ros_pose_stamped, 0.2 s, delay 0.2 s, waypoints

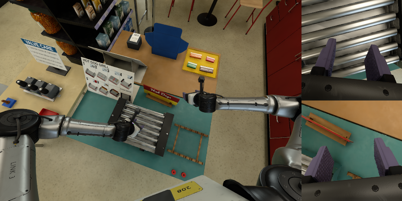R 417 -331 300, 61 -6 -79, -10 -99 0, 68. L 346 25 240, 20 -41 -89, -85 -52 5, 50. Base. Head -17 69. Camera 213 -16 942, 34 -11 -93, -29 -96 0
right_pose: {position: {x: 0.4170, y: -0.3312, z: 0.3001}, orientation: {x: 0.944, y: -0.049, z: 0.325, w: 0.016}}
right_gripper: {position: 0.0683}
left_pose: {position: {x: 0.3460, y: 0.0249, z: 0.2399}, orientation: {x: 0.850, y: -0.472, z: 0.191, w: 0.135}}
left_gripper: {position: 0.0496}
base: {forward: 0.0000, left: 0.0000, turn_left: 0.000}
head: {pan: -0.299, tilt: 1.202}

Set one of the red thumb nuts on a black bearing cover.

right_pose: {position: {x: 0.4176, y: -0.3316, z: 0.2995}, orientation: {x: 0.944, y: -0.049, z: 0.325, w: 0.016}}
left_pose: {position: {x: 0.2489, y: -0.0184, z: 0.2299}, orientation: {x: 0.914, y: -0.365, z: 0.141, w: 0.104}}
left_gripper: {position: 0.0454}
base: {forward: 0.0001, left: -0.0001, turn_left: 0.000}
head: {pan: -0.306, tilt: 1.198}
